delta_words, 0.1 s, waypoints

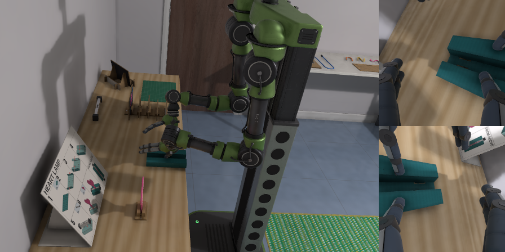R -66 1002 1463, -53 64 -56, -80 -60 6, 126, tips 0 -74 146, 12 74 147, -12 74 147. L -69 1014 1363, -58 70 42, 81 46 36, 126, tips 0 75 145, 12 -74 147, -12 -74 147. Base. Camera 1098, 5 53 85, 100 -10 0

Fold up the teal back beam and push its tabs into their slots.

R down 10 near 3 tipleft 1t500493497i500500500m500500500 L right 5 down 13 away 1 tipnear 2 tipleft 1t500517490i500500500m500499500 B500500500
